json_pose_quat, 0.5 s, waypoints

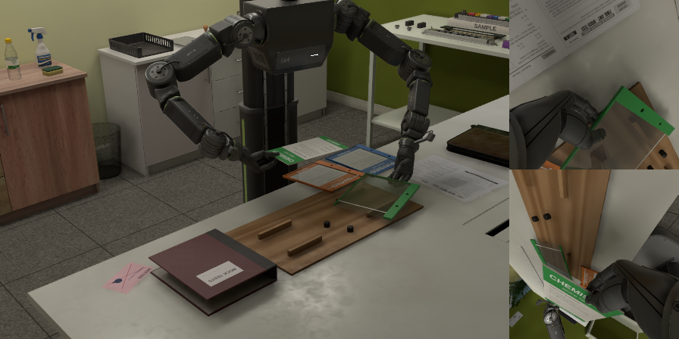R 408 -268 150, 25 95 20, 5 19 -98, 0, tips 13 35 104, 20 44 105, 5 45 104, -9 36 47, -18 35 43. L 561 70 47, 33 -92 -23, -2 -25 97, 12, tips 15 -28 104, 19 -54 105, 8 -52 105, -10 -50 102, -22 -49 92. Base. Camera 1984 -1173 920, -81 43 -41, 48 88 -3
{"right": {"position": [0.408, -0.268, 0.150], "rotation": [0.769, -0.627, 0.081, -0.098], "gripper": 0.000, "thumb": [0.013, 0.035, 0.104], "index": [0.020, 0.044, 0.105], "middle": [0.005, 0.045, 0.104], "ring": [-0.009, 0.036, 0.047], "little": [-0.018, 0.035, 0.043]}, "left": {"position": [0.561, 0.070, 0.047], "rotation": [0.606, 0.777, 0.095, 0.139], "gripper": 0.012, "thumb": [0.015, -0.028, 0.104], "index": [0.019, -0.054, 0.105], "middle": [0.008, -0.052, 0.105], "ring": [-0.010, -0.050, 0.102], "little": [-0.022, -0.049, 0.092]}, "base": [0.000, 0.000, 0.000]}

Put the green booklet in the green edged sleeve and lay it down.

{"right": {"rotation": [0.770, -0.626, 0.081, -0.098], "thumb": [0.020, 0.074, 0.076], "index": [0.014, 0.023, 0.093], "middle": [0.003, 0.026, 0.091], "ring": [-0.009, 0.036, 0.046]}, "left": {"gripper": 0.025, "thumb": [0.013, -0.020, 0.104], "index": [0.018, -0.058, 0.105], "middle": [0.004, -0.058, 0.105], "ring": [-0.010, -0.057, 0.102], "little": [-0.023, -0.058, 0.092]}}
